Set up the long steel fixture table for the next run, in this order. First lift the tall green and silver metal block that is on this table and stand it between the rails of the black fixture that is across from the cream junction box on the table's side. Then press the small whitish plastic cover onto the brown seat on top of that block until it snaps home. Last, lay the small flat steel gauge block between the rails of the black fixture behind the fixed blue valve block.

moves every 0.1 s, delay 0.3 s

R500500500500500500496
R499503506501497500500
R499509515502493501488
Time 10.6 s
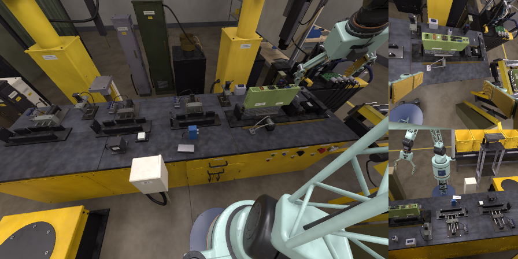C552 R643586390529590532596473489176e569442280

R499513522503489501500
R499514524504487499500
R498513524505487498500
R498513524505487498491
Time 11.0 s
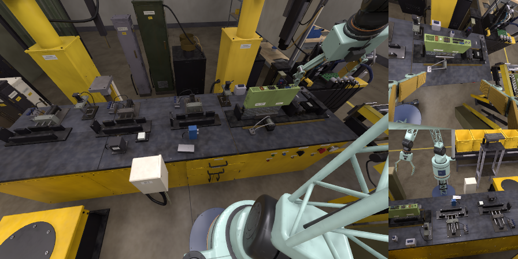C552 R643589394526590535596474494162e571442282

R500513522504488496500
R500511519504489495500
R498510518503490494500
R499510517503491494500
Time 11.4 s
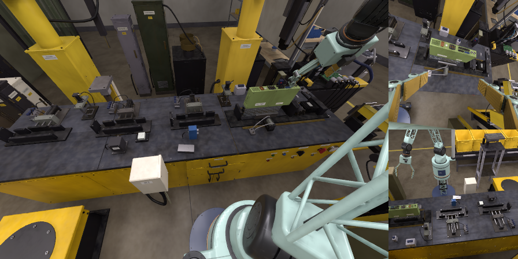C552 R642595404522587544595471511153e575445289

R498510518503491494491
R498513524501487489500
R498519534499482482492
R496519535498483481500
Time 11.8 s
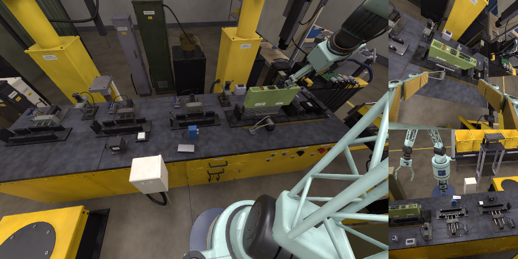C552 R642599411522584549590462523150e579447295

R497512524499489487500
R498504514499494491500
R497501512499495493500
R498505512498495493500
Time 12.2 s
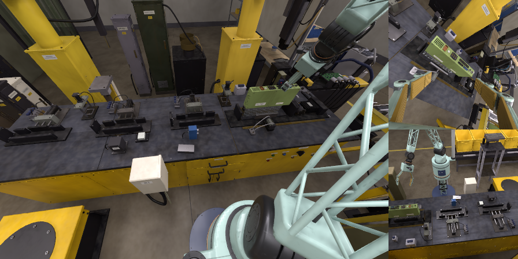C552 R642607423529580553572445543137e581451306

R500505511498495493500
R499504511498495493500
R499505512498495493493
R499507513497494491500
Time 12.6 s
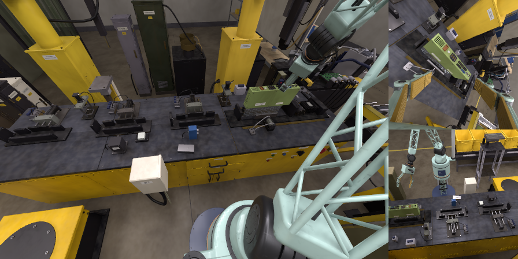C552 R642609428532578554562439550137e581454312

R499509515495493489500
R499509516494493488500
R500509516494494488493
R499509517493494488500
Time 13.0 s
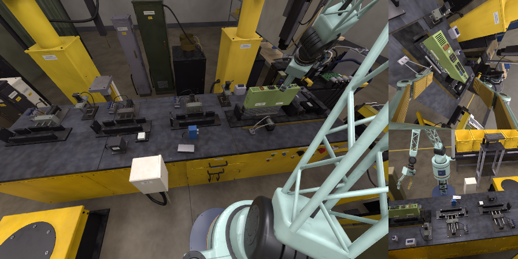C552 R641612433537576554550435557130e581456318

R498509517491494488500
R499510518489494488500
R499511518489493488492
R499511518489493489500
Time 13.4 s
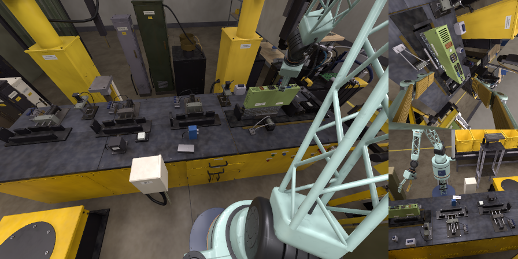C552 R641616440544575550533435569123e579460327

R499511519488494490500
R499511520486495491500
R499512520486494492491
R499512521486494494500
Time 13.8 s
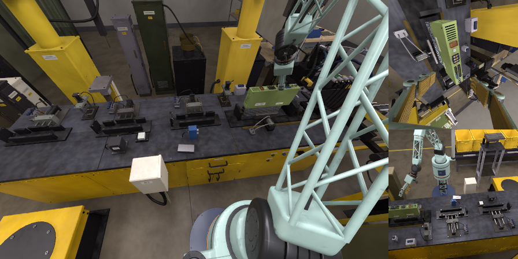C552 R641620447552575542515444581115e577466337

R499513521485494496500
R498513523485494498500
R498514523485494499489
R500518521486493502500
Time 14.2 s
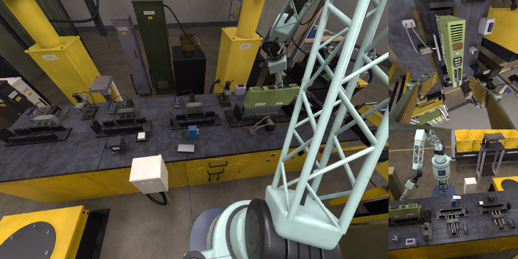C552 R641625456556577530504462592106e574474349

R502524519485493505500
R504525517486493507495
R503525513488493508500
R503521506492494507500
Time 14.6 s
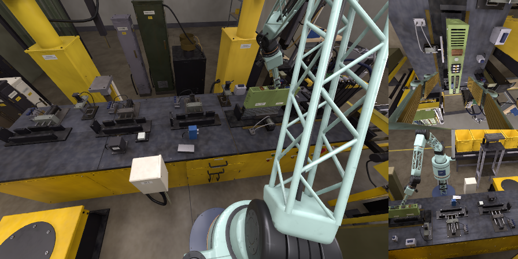C552 R640632465553583516496484599095e575485361

R503512502496496505500
R502505500
hold
hold
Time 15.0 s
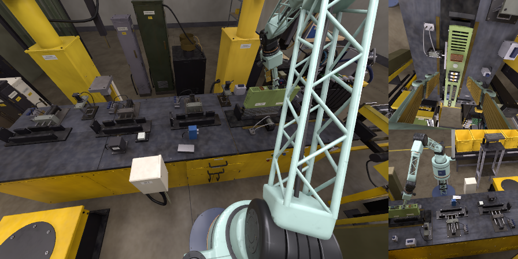C552 R641642469543590505488500599090e581497371

R502510501
R505521502500500500497
R508535503
R509543502500500500493
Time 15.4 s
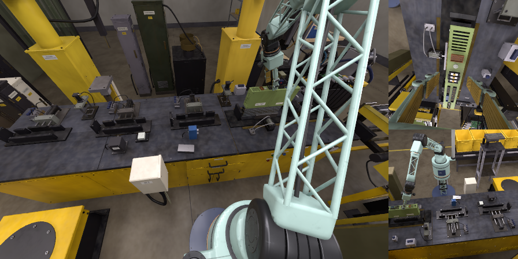C552 R641643469542591505487500599090e582498371

R510547502
R510548501501500499497
R510546501
R510543501
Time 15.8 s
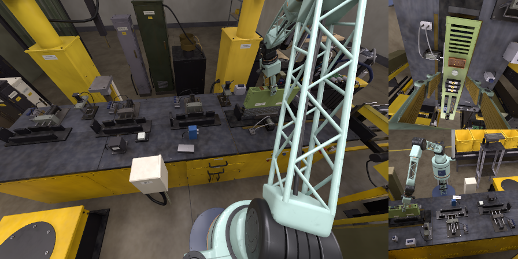C552 R645658470541591504488501599083e585505377

R508535501
R505525500501499500500
R502512500
R501504499501500500497
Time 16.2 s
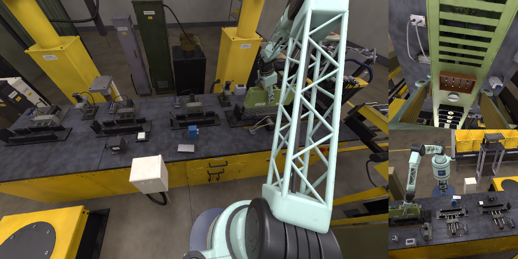C552 R649677471542591504488501599080e589518384

hold
R500499500500500500460
R500500501500499500460
R500500500500499500460
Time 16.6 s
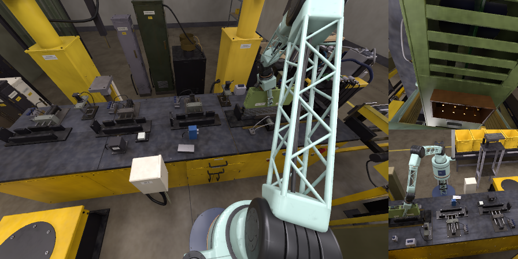C552 R650681471542591505488500599077e591522386

R500500499500500500490
R500500500500500500490
R500500500500500500490
hold
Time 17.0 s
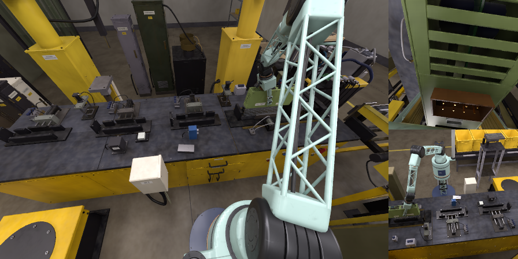C552 R650681471542591505487500599060e591522386

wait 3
R501500497503500500500
R501499493505500501500
R502498490508500501500
R502498488508500502500
R502498488507501502500
R502498489506501502500
R503498490505501502500
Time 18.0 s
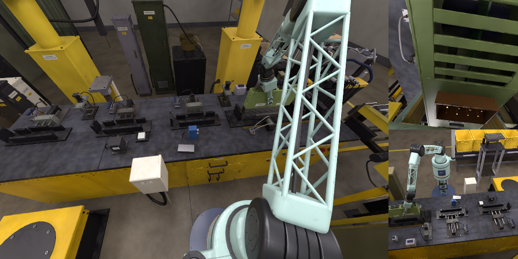C552 R650681469542590512486493599060e592517383

R503498490505501502500
R503499491505501502500
R502499491505501502500
R502499491505501502500
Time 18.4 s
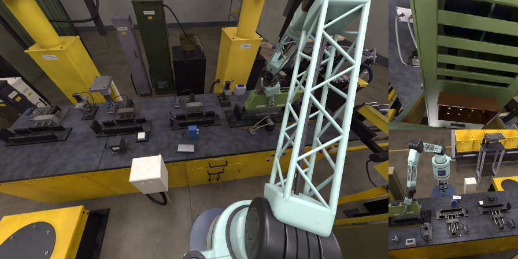C552 R651681464541588524486480597060e594511378

R502499491504501502500
R502500492503501502500
R502500491503501501500
R502500490504501501500
